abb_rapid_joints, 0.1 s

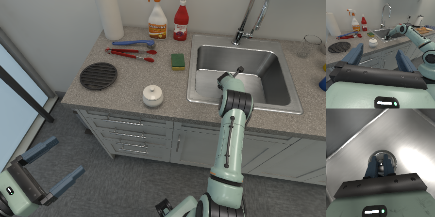R joints 45 48 -9 59 128 -21 70, 333 -763 768, 16 -65 -74, -97 -24 0, 19. L joints -21 -15 -23 129 67 65 53, 263 62 1139, 23 -96 -13, -97 -22 -11, 94. Torso joints 283. Camera 13 -42 1554, 45 -33 -83, -59 -80 0
T_ROB_R: MoveAbsJ [45.3,47.9,-8.6,59.5,127.6,-20.6,69.7], vmax, fine, tool0;
T_ROB_R: g_MoveTo 19.3;
T_ROB_L: MoveAbsJ [-21.5,-14.8,-23.1,128.6,66.5,64.6,52.8], vmax, fine, tool0;
T_ROB_L: g_MoveTo 94.0;
Set_torso [283.5];

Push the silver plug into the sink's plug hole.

T_ROB_R: MoveAbsJ [45.1,48.2,-9.0,59.4,127.4,-20.4,70.3], vmax, fine, tool0;
T_ROB_R: g_MoveTo 40.3;
T_ROB_L: MoveAbsJ [-21.5,-14.8,-23.1,128.6,66.6,64.6,52.8], vmax, fine, tool0;
